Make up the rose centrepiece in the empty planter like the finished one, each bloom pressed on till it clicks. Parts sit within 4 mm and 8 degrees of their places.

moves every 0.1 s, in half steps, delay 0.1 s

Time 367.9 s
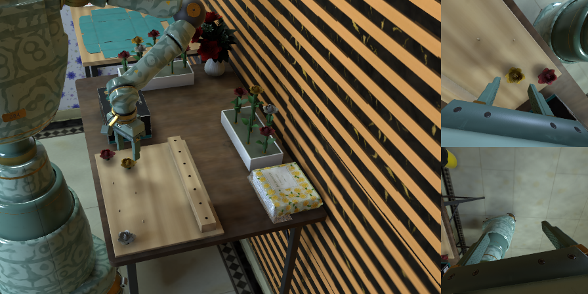C539 R341692437500600500417500444110e269643445 L439744545500600500424500565058e482651590

hold
hold
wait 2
L502498501
L503498503
hold
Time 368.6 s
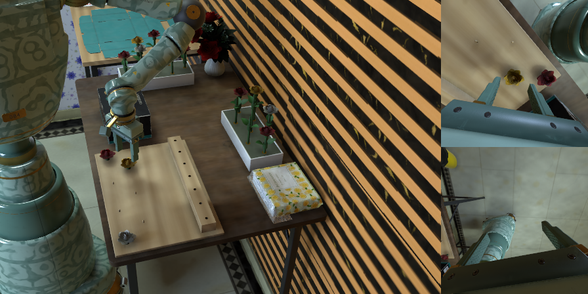C539 R341692438500600500417500444110e269643445 L439744545500600500424500565058e482651589

hold
hold
L499516497
L497532497500502500500
L498538499
L500536500
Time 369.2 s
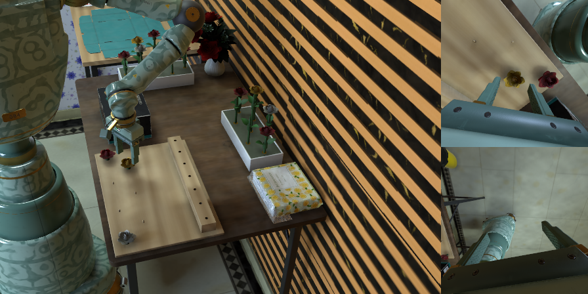C539 R341692438500600500417500444110e269643445 L439747545500600500424500565058e482653588

L500526500
L499516502
L500508500
L500504500
hold
